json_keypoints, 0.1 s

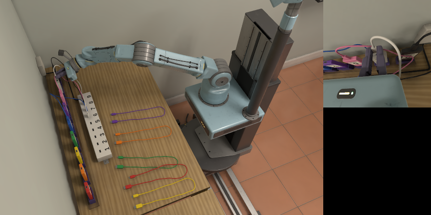R 809 -305 153, 95 0 -33, 0 -100 -1, 11. Base. Camera 727 872 1303, -23 -55 -80, -93 38 0
{"arm": {"points": [695.3, -305.4, 192.0, 808.7, -290.0, 152.9, 808.7, -320.5, 152.7]}, "base": [0.0, 0.0, 0.000]}

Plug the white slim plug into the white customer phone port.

{"arm": {"points": [695.3, -305.2, 190.0, 808.7, -295.2, 150.9, 808.7, -315.2, 150.8]}, "base": [0.0, 0.1, 0.000]}
